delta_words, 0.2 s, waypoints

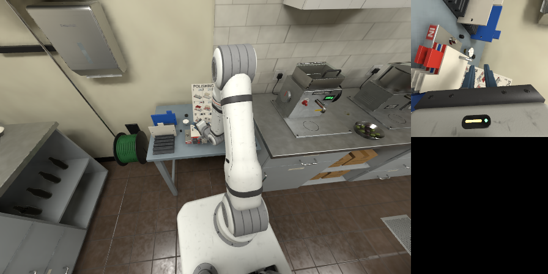R -63 609 596, -53 41 74, -40 -89 21, 19. Base. Camera 1620, 0 77 64, 100 0 0

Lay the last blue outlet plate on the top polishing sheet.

R left 40 up 13 away 40 tipnear 11 cw 7 tipright 8 B500500500
